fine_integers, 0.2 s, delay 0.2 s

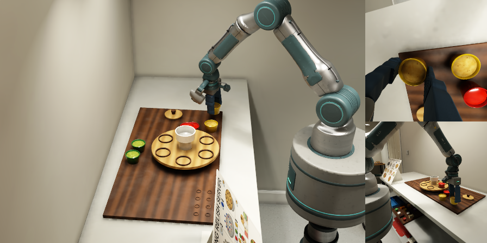R 500 -311 924, -4 -11 -99, 39 91 -12, 56. Base. Camera 414 1546 2026, 10 -84 -53, -99 -11 0
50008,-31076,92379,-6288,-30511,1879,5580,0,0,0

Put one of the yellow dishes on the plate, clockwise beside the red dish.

50216,-22419,95763,-4347,-30861,1940,4631,5,-24,0
